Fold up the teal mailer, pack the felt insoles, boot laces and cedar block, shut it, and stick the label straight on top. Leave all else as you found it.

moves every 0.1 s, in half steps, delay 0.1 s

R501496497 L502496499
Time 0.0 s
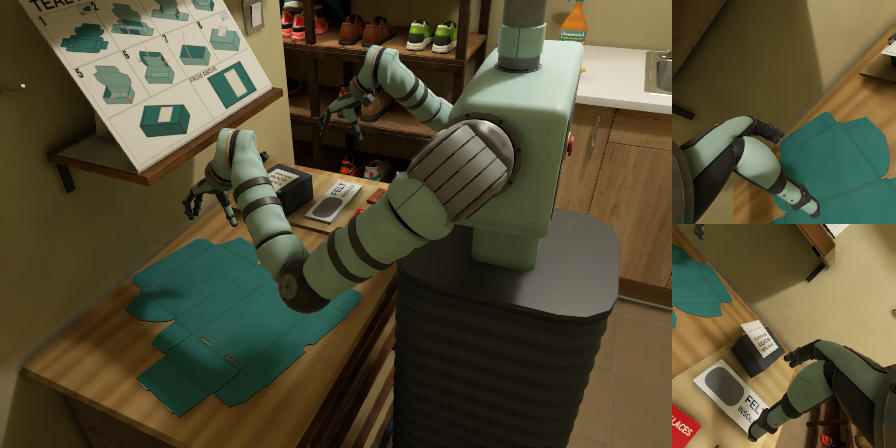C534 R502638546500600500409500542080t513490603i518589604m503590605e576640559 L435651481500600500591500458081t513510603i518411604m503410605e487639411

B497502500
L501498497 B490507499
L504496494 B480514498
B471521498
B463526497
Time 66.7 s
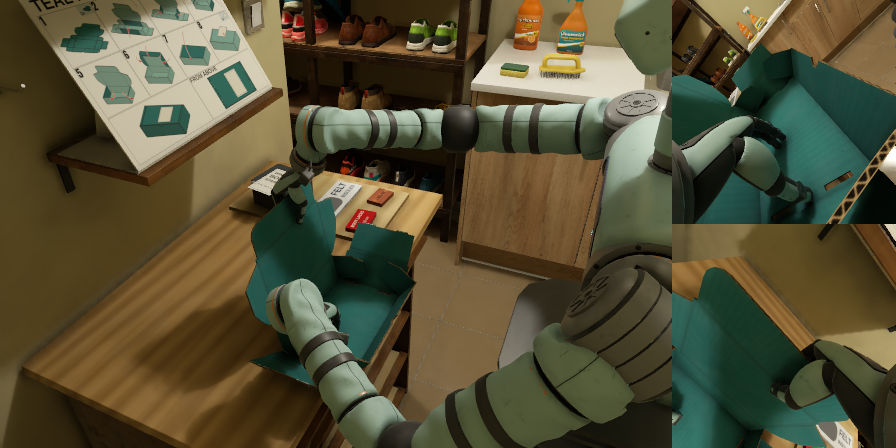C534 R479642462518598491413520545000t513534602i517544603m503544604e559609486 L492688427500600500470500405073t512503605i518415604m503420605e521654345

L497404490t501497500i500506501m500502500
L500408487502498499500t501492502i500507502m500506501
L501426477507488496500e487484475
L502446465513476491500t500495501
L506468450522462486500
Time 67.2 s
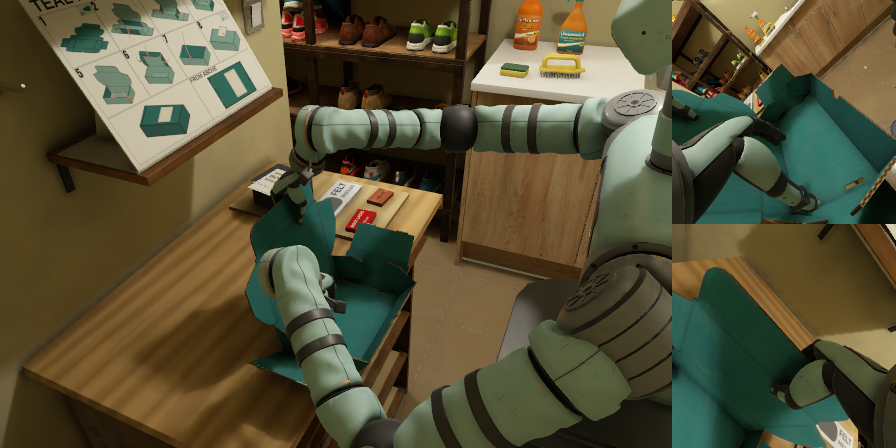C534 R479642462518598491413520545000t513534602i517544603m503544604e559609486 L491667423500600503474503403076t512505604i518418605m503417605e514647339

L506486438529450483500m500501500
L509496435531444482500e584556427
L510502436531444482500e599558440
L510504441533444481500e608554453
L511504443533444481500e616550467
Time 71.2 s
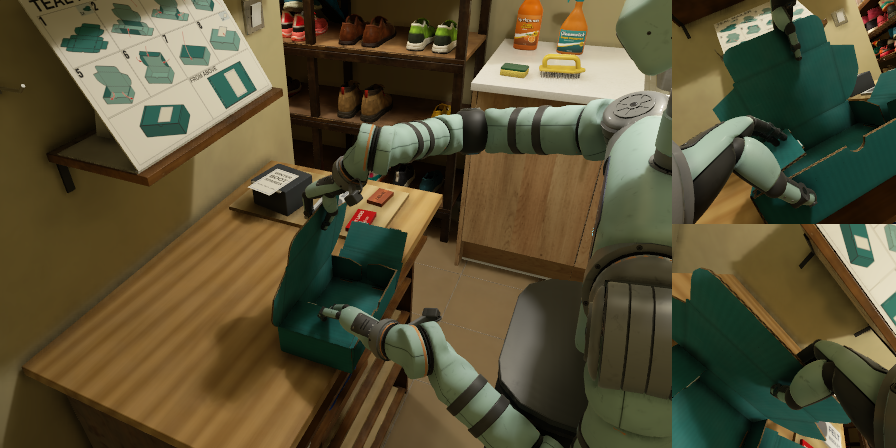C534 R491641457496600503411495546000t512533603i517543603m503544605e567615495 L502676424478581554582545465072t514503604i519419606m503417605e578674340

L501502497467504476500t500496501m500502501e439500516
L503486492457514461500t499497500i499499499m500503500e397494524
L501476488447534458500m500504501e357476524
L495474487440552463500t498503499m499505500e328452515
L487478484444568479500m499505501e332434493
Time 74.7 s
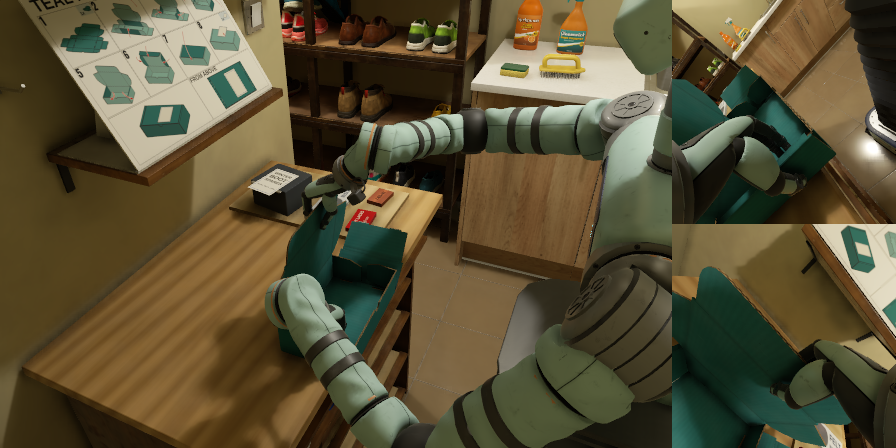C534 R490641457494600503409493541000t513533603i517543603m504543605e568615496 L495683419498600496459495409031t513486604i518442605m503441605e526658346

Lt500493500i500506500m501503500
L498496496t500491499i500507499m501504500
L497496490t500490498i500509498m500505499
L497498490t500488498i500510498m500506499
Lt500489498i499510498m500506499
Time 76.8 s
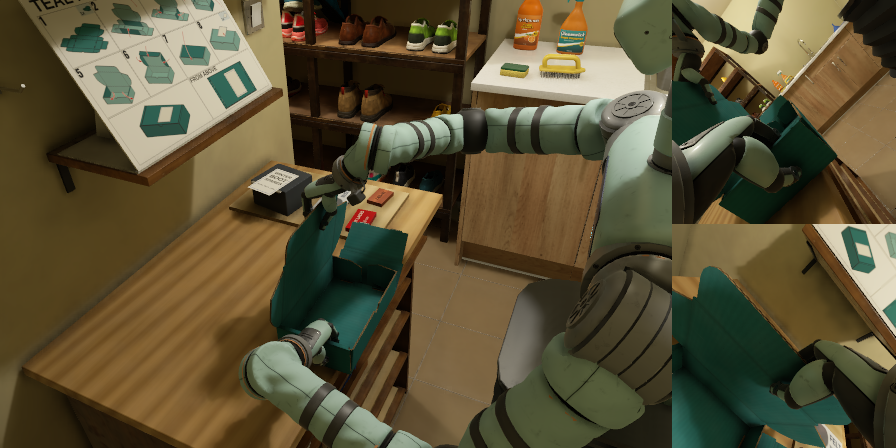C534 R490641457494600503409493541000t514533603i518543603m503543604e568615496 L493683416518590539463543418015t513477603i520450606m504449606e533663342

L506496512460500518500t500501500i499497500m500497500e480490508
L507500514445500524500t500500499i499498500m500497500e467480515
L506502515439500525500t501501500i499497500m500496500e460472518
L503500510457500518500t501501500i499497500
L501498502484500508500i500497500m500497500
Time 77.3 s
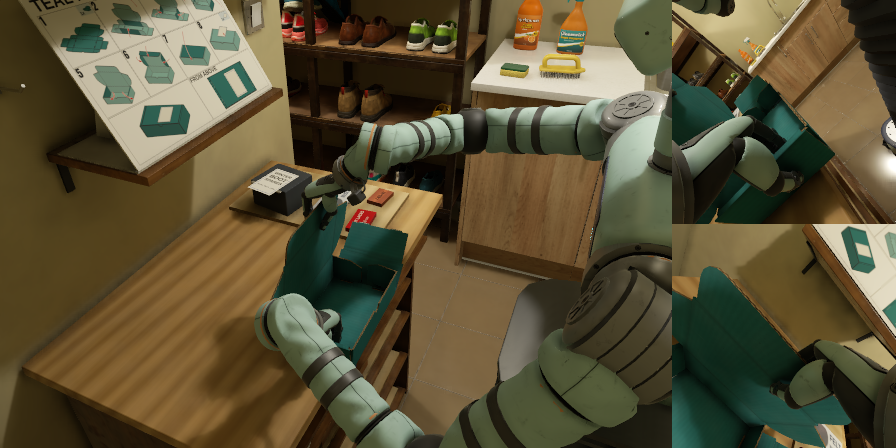C534 R490641457494600503409493541000t514533603i518543603m503543604e568615496 L494683418501600503459503409025t512482603i517445606m503444606e527659344

L502496499496500502500t500499499i500498499
hold
hold
Lt500499500i501501499m500502498
Lt501489499i501509497m500507497
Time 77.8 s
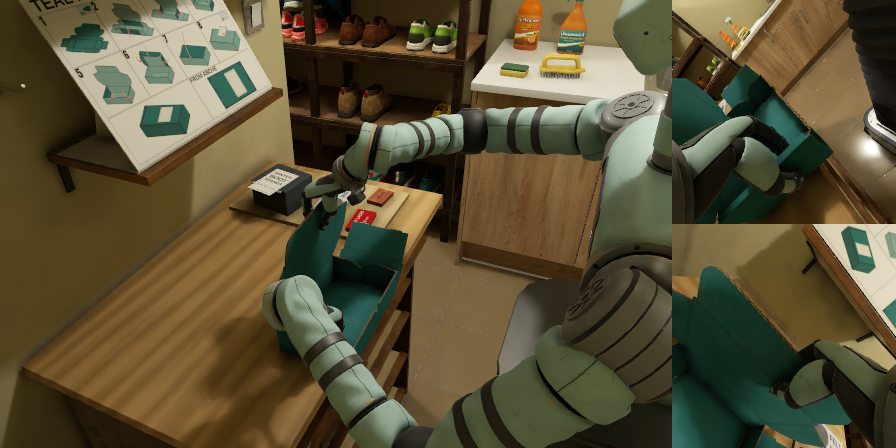C534 R490641457494600503409493541000t514533603i518543603m503543604e568615496 L494683418498600495459495409029t512483603i517441605m503441606e525657345

Lt502476494i500518495m500511496
Lt504466487i499523491m501514495
L501498502t504467487i499518493m501510497
L502498504t504467485i500517493m501509497
hold
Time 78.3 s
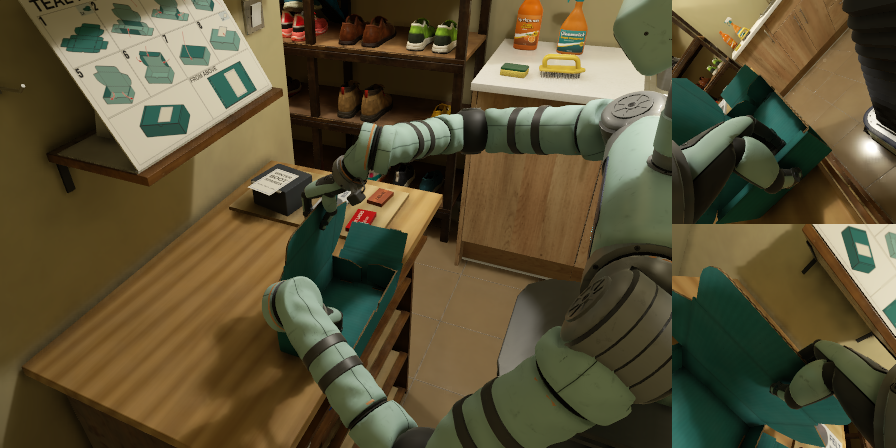C534 R490641457494600503409493541000t514533603i518543603m503543604e568615496 L494683417498600495459495409014t513477603i515451603m504449603e525657345

L501498502511500494500
R502508499 L498496496524500490500m500505498
L497496495532500488500
L497494495536500486500t504473487i502518493m500508498
L498494496534500487500t503474487i502519492
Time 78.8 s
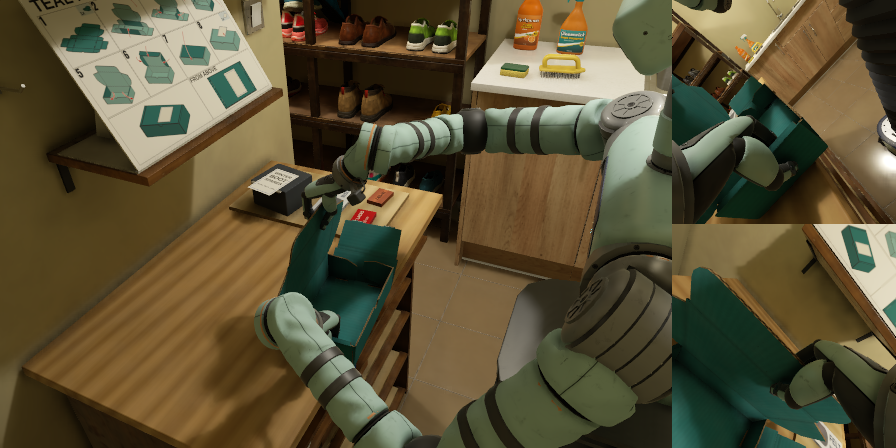C534 R490641457494600503409493541000t513533603i518543603m503544605e568615496 L493683417504599510459510409004t513469601i514453603m504453603e528660342

L498496496531500486500t503474487i502521490m500510496
L500498496529500487500m500510495
L501498497528500488500e517510507
L501498497519500493500
hold
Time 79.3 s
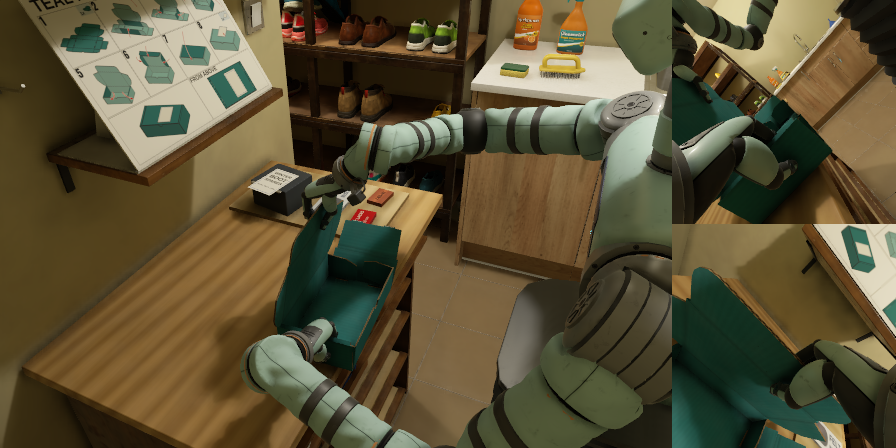C534 R490641457494600503409493541000t513533603i518543603m503544605e568615496 L493683416517591537462541417003t513468601i516453605m504453605e533663341

hold
hold
L501504502505500497500
Rt503524488i498490495m502487493 L501512502509500495500t502480491i500517492m500508497
Rt502517492i498495497m501489494 L503514501t501486495i501513495m500505498
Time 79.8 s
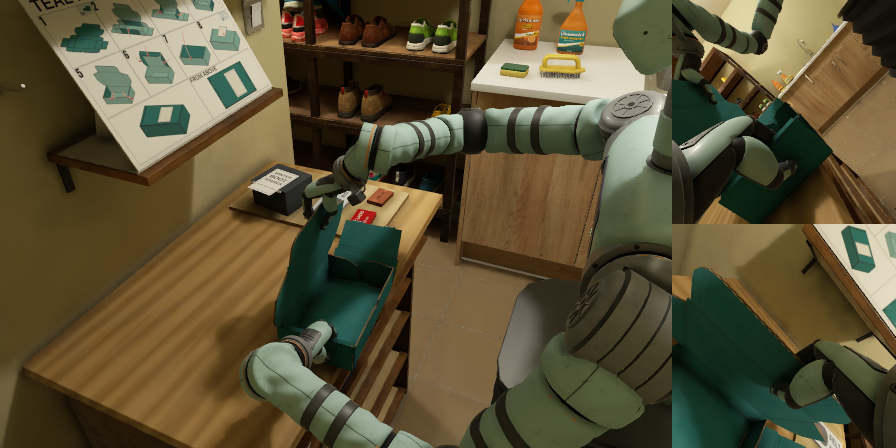C534 R490641457494600503409493541000t513533603i518543603m503544605e568615496 L493683416518590540463544418003t513468601i516453605m503453605e533663342

R497506499t502513495i499497499m502490495 L503518501t500491497i500510496m500504498
R488502504497500495500t502511496i501499500m500492496 L503522501t501493499i498509497
R475500508494500489500t501509497i501502501m497494497 L504524500t500495499i498507497m501504498
R458500515492502484500t501508498 L503526501t500497501i499507498m501503499
R448504522490502476500t501506498 L504528503t500499501i499507498
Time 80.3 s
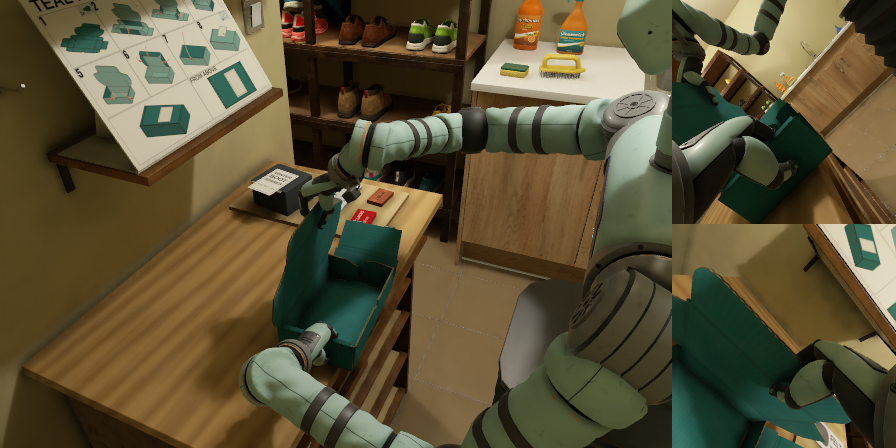C534 R488641458498600502409497541000t513532603i517544604m504544605e566614495 L493684416519589542464546419005t513468601i518450605m503451605e533663342

R451506523488500472500m500494497 L504528503i500507499
R458508519489500474500t501504498i500498499m500495498 L503528501t500499501m500503499
R477506512493500486500t501504499 Lt500498500i500507499
R492504506497500495500i500499500m500496499 Lt500498500
R499502503 Li499508498
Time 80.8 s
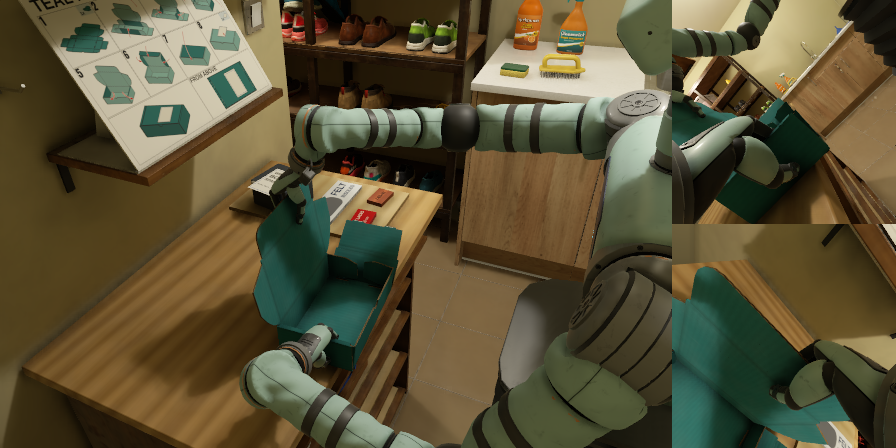C534 R478642462519598492411520541000t513531603i518544604m503543604e558608486 L493685417519589542464546419009t513472603i518448606m504452605e534663343

hold
Rt500504499m500498499 L500516500498500501500t500498500i500506499m500501500
R498500501t500501500m500499500 L488502506483500507500t500499500i500501500
R499498503t500499500i500501500m500501500 L476486515464498514500t500501500i500499500m500499500
R499496503t500499500i500502500 L481480515457496518500t500501500i500497500m500499500
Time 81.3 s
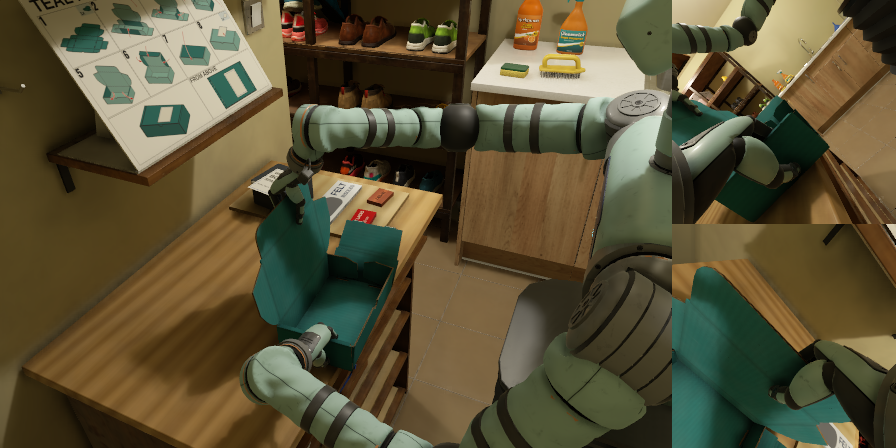C534 R478642462519598492411521541000t513530604i518544604m503543605e558608485 L492685417517592536463540416009t514472603i518449606m504452605e532662343

R505490509499500503500t501498500i500503500m500502500 L496484505455496521500t500502500i500496501m500498500e472478510
R521478541496498509500t501497500i500503500m500503500 L504488500455498521500t500502500i500496500m500497500
R539470575490496516500t500494500i500506501m500508500 L506488499457498518500t500506500i500493500m500493500
R547476595486492525500t500489500i500513501m500515500 L504492500474498511500t499513501i500489499m500486500
R545486600481490532500t500484500i500518501m500516500 Lt499518501i500486500m500483500
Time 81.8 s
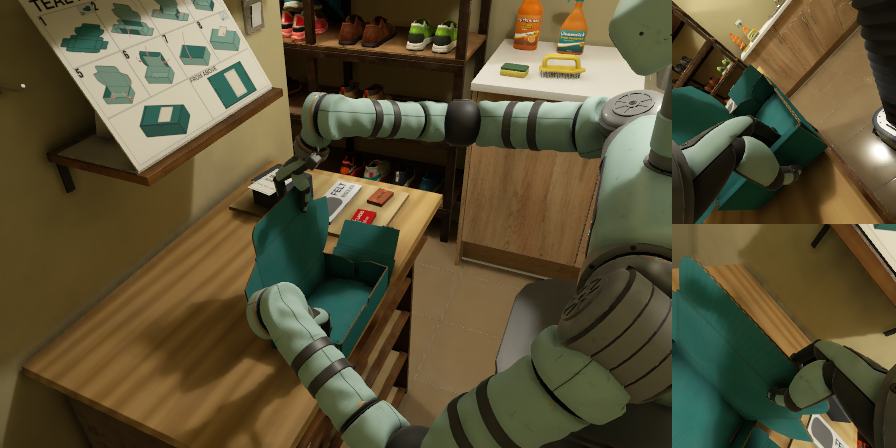C534 R482637474510599487408514538011t513525604i518549604m503548605e570611500 L489682417497600494462493408020t513477604i518442606m504446605e523655346

R550500591481488532500t500481501i500520501m500518501 L503504505t499514501m500485500
R559512580481486528500i500516500m500516500 L504510512499500498500t500507500i500494500
R572526560480486522500t500493500 L504510512
R580540546481486516500 L504508507
R585546542482486514500 L505508504
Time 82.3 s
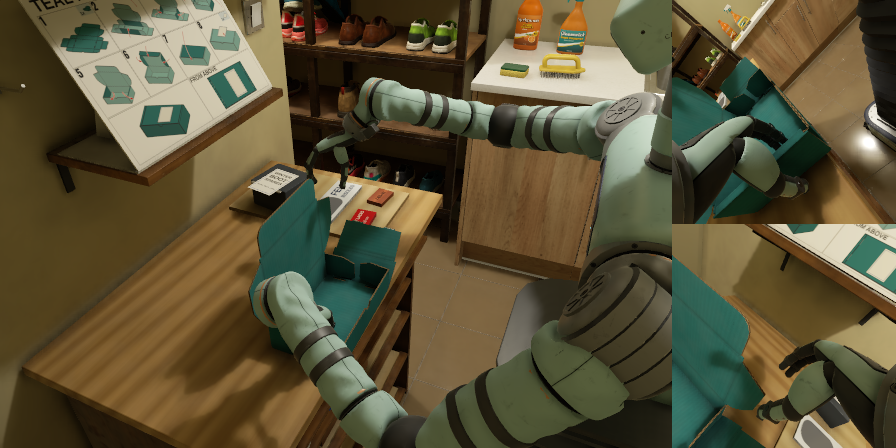C534 R496640494488595472404496526053t513506605i518572605m503571605e594622513 L489684420497600492462491408049t513491605i518430606m504430606e523655347

R587548538482486514500m501501500 L505508504t500501500
R587550538482486514500 L504510503
R583550538481486512500 L504510503
R575554531483486511500e570544479 L504508503
R564560523483490511500 L504506500
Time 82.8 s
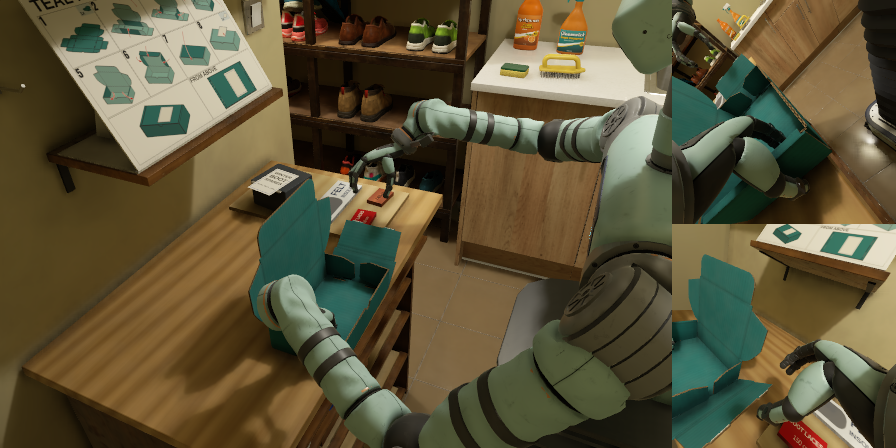C534 R520653504480587454402485515054t513506604i518573605m504573605e623633515 L490687421497600492462491408049t513492604i518430606m504430605e524656349

R547568512485492510500 L504506498
R530574502486494507500 L504506498i500498500
R517578493485498506500 Li500497500
R507574483488498506500 Lm500498500
R488540450498494505500 Lt500499500i500496500
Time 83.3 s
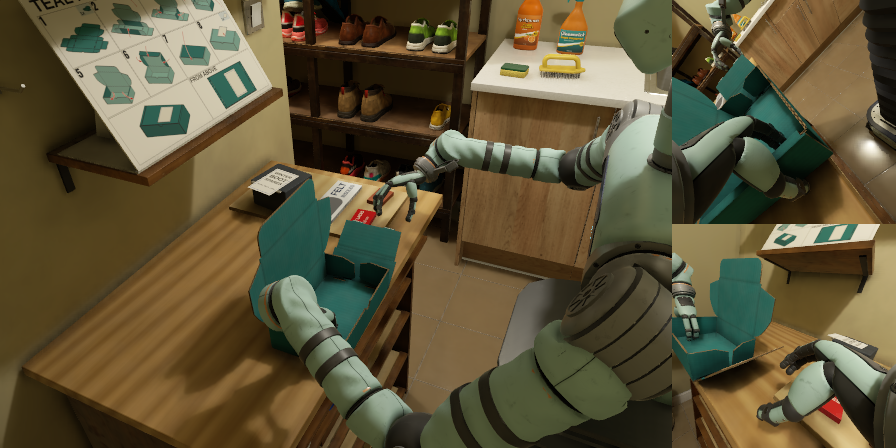C534 R531672507475577441403478512054t513506604i518573605m504573605e632646505 L490687422497600493462492408049t513493604i518432605m504431605e524656349

R472500420514488509500 Li500495500
R477470424534474523500 Lm500497500
R486452442551460537500
R481450454554442539500 Li501494500
R469456458555426532500 Lm499498501
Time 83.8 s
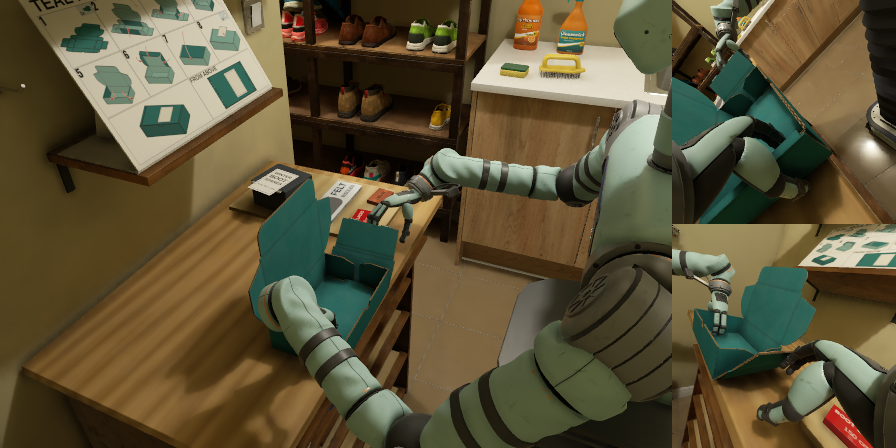C534 R526673491472584453409461486054t513506604i518573605m504573605e629652500 L490687421497600493462492408050t512492604i517431605m504429605e524656349

R461462459551414516500
R458466459544414502500 Lt501499500
R462474461536430495500 Li501495500
R469480462527450491500 Lm500499501
R478488462524474490500 Li500495500
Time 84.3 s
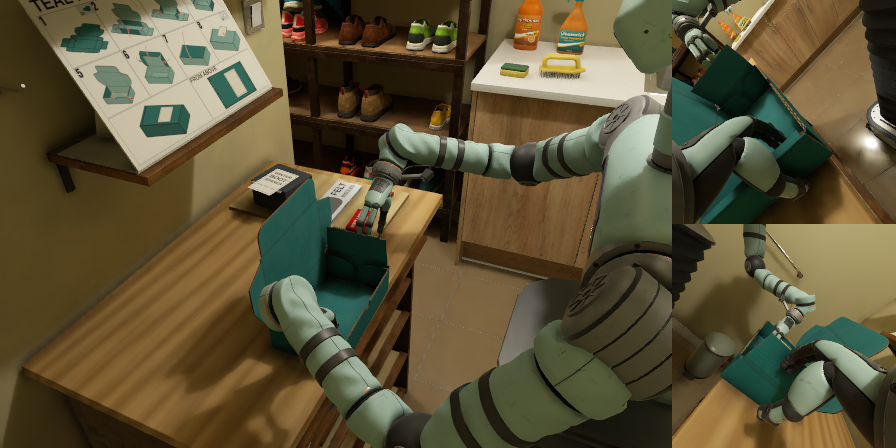C534 R516664481487596477453473416054t513506604i518573605m504573605e602639506 L490687422497600493462492408050t513492604i518430605m503429605e524656349

R484496461524492490500m499501500
R489504461524500490500
R489512461522500491500
R490522467515500494500m500503501
R492532475e486522478 Lt499500500i500497500
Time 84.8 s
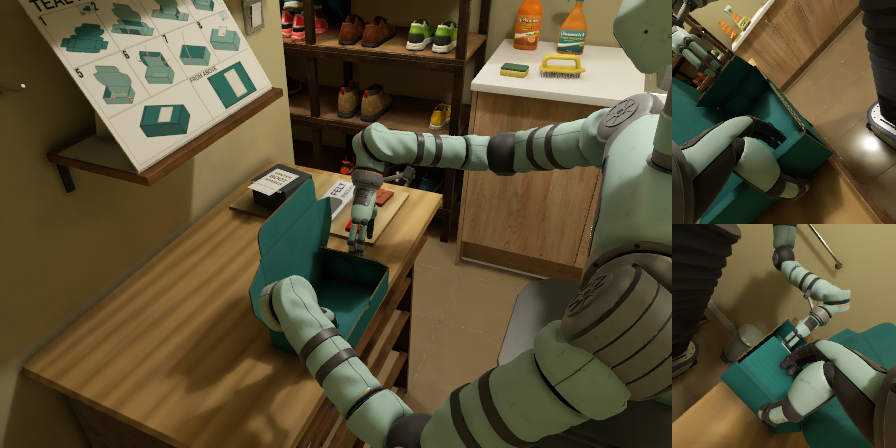C534 R512665472499600498462498408053t513506604i517572605m503572605e589633504 L490687422497600493462492408051t513492604i518428605m503429605e524656349

R494536480m501503501
R495538487i500502500 Li499498500m500500501
R499532494m501504500 Lt500500501
R502524499 Li499499501
R501512502
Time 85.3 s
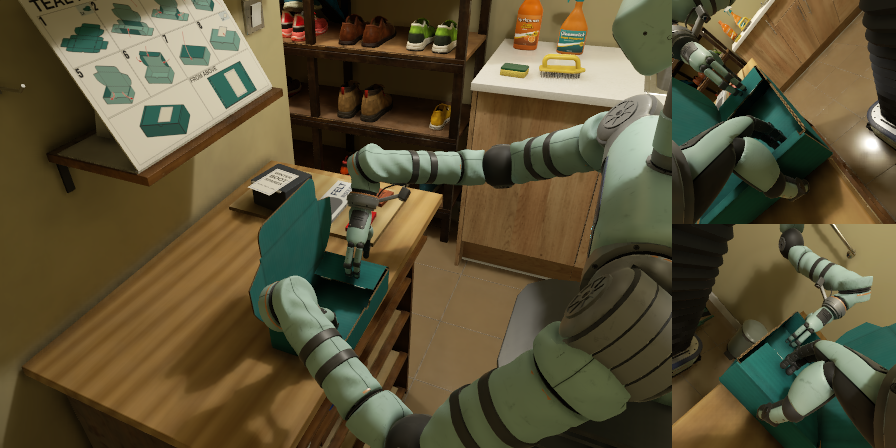C534 R510674467500600500462500408055t513506604i518573605m504574606e587638500 L490687422497600493462492408051t512492604i518428605m503429605e524657349

R501504502m500501500
Lt500495500i500503500m501502500
Rm499500500 Lt501493499i500505499
R499500498t500503500i500496500m499498500 L497506499t501490499i500507499m501504499
R488510495505506497500t500505500i500494500m499495500 L480500501496506502500t501480497i500515499m500507499
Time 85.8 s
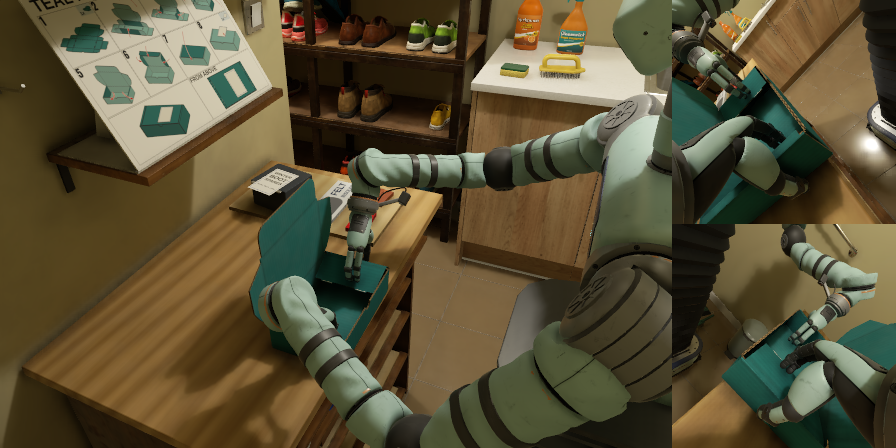C534 R510676467500600500462500408056t513506604i518574605m504575605e587639499 L490687422497600493462493408047t513489605i518428605m504430605e524656349

R478520491509510495500i500494500m500495500 L465494502498510501500t502470492i499522497m500511498
R483522493508508498500t500505500i500494500m500495500 L474486502502508499500t502470490i499520496m500510498
R496516497t499500500i500495500m500495500 L492478502506504499500t503470487i500521493m500515497
R504514500t499502500i500495500m500495500 L504478503508500498500t503474487i500515494m500514497
R504510500t499503500i500500501m500495500 L506482503507500496500t503475488m500512498
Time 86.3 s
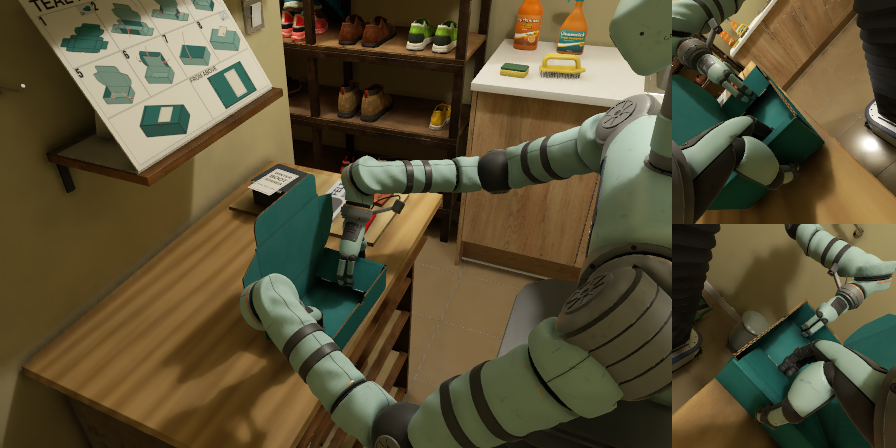C534 R506680467502600505457505410053t513502604i518566605m503569605e585639497 L484686422498600495457494410010t514470602i517452602m504443603e520653351

R504506498t500503500m500495500 L505490504504500498500t503475488i499513495m500508499
Ri500502500m500495500 Lt503474487i499515494m500506499
R500498500t500505501i500498500m501500500 L500498500t503472485i500516493m500507498
Rt500507501i500496500 Lt504470484i501517492m500508497
Rm500499499
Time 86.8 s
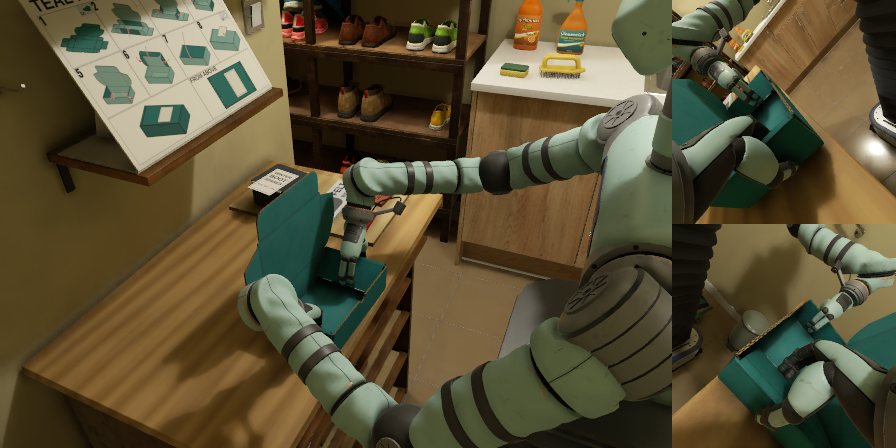C534 R507681468502600505457505410051t513502604i517566605m503565606e585640497 L485685422499600498457497410004t513469602i514453603m503451603e520653350

Ri500496499 Li502518492m501509497
Lm501509496
Rt500509500i500495499m500497499
R503502496t501525498i500486497m500492498 L505494502
R504508495t502538493i500477494m500487497 L508492503
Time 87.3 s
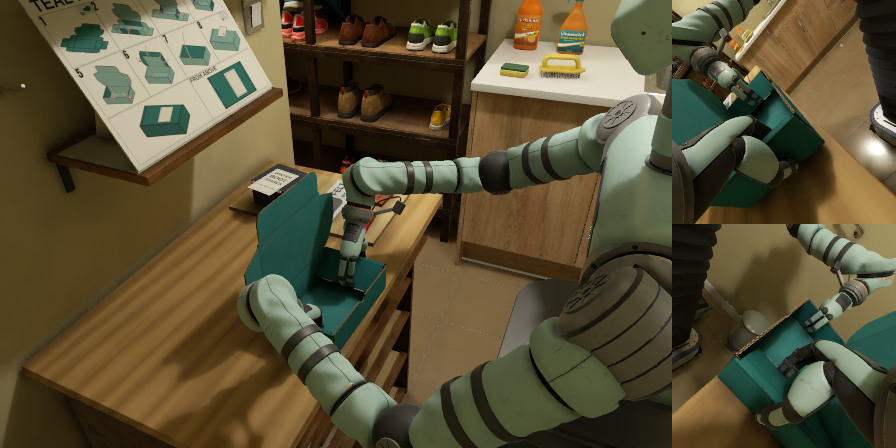C534 R507681468502600505457505410050t513502604i518565605m503566605e585640497 L485684422499600498457497410004t514468603i518453604m503451604e520653350

R504510495t503541491i499475493m500486496 L507492501502500499500
R503508496 L504494498504500498500
R503506496t503537492 L501496497504500498500
R501504497t504535492i500478492 L501498497
R502502495t504538487i500486495m500490498 L502496499
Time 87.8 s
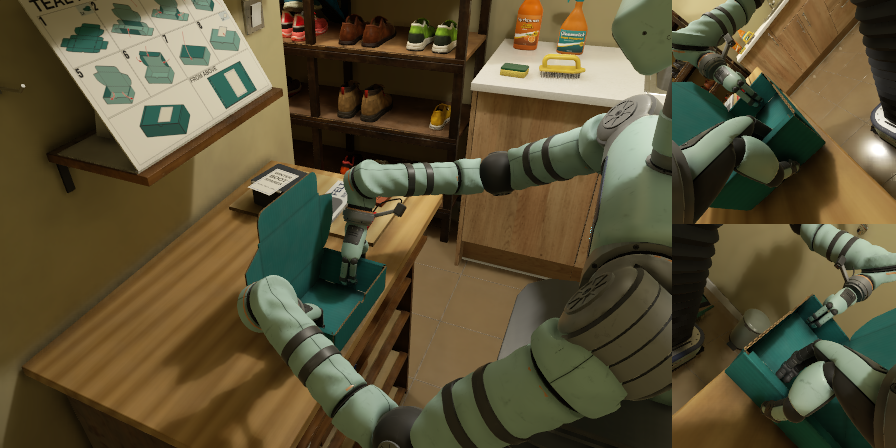C534 R507683469502600506457506410022t512515604i516546601m503553602e586640497 L485684421500600499457499410004t514470603i518454603m503453603e521653349

R502502495t504537486m500492499 L502496499
R503502496i500487496m500493499 L501496497
R504504498i501486494 L501496497
L499496498
Rt504533487m501494498
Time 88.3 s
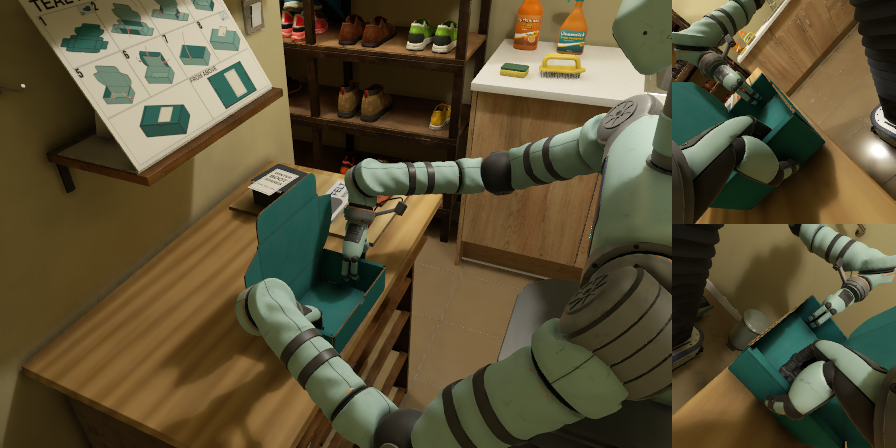C534 R508683469501600505457505410017t512518604i517548603m503549602e586640497 L485684420500600499457499410004t514469603i518454604m503452603e521653349

hold
hold
hold
R506504499
R508504503497498499500
